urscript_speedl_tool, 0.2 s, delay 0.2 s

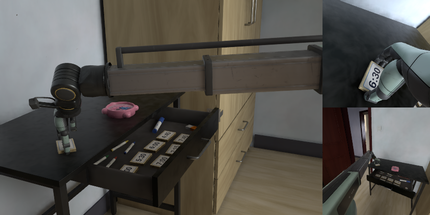R -279 409 887, -1 100 0, -35 0 94, 71, tips 15 6 124, 23 92 125, 6 92 125, -10 42 56. Camera 521, -1 33 94, 100 2 0

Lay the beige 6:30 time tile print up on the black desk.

speedl(in_tool([0.000, 0.000, 0.000, 0.00, 0.00, 0.00]), a=5)
rq_move(45)
set_thumb([-0.001, -0.023, 0.000])
set_index([0.000, 0.019, -0.003])
set_middle([0.000, 0.020, -0.001])
set_ring([0.000, 0.000, 0.000])
